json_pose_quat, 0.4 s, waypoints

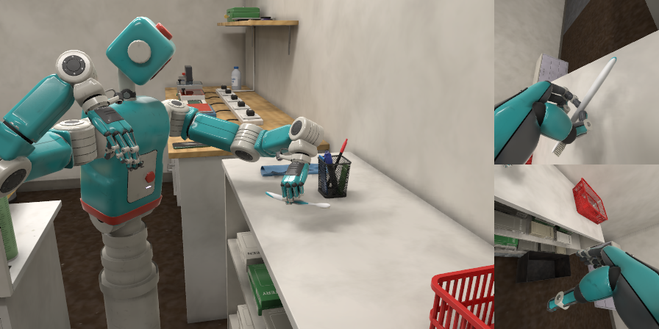R 289 -213 194, 0 0 -100, 100 0 0, 63, tips 10 -8 81, 14 69 82, 3 70 83, -8 70 80, -19 69 68. L 464 91 41, 15 1 -99, -1 100 0, 2, tips 12 -20 71, 13 -34 72, 4 -29 43, -7 -28 39, -14 -26 35. Camera 847 -656 409, -53 79 -32, 83 56 0
{"right": {"position": [0.289, -0.213, 0.194], "rotation": [0.002, -0.707, -0.707, 0.000], "gripper": 0.063, "thumb": [0.010, -0.008, 0.081], "index": [0.014, 0.069, 0.082], "middle": [0.003, 0.070, 0.083], "ring": [-0.008, 0.070, 0.080], "little": [-0.019, 0.069, 0.068]}, "left": {"position": [0.464, 0.091, 0.041], "rotation": [0.073, -0.006, 0.997, 0.002], "gripper": 0.002, "thumb": [0.012, -0.020, 0.071], "index": [0.013, -0.034, 0.072], "middle": [0.004, -0.029, 0.043], "ring": [-0.007, -0.028, 0.039], "little": [-0.014, -0.026, 0.035]}}

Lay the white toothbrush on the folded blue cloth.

{"right": {"position": [0.289, -0.212, 0.194], "rotation": [0.002, -0.707, -0.707, 0.001]}, "left": {"position": [0.394, 0.139, 0.054], "rotation": [0.074, -0.123, 0.990, 0.009], "gripper": 0.000, "thumb": [0.012, -0.026, 0.070], "index": [0.014, -0.028, 0.068], "middle": [0.004, -0.029, 0.042], "ring": [-0.007, -0.028, 0.038], "little": [-0.014, -0.027, 0.035]}}
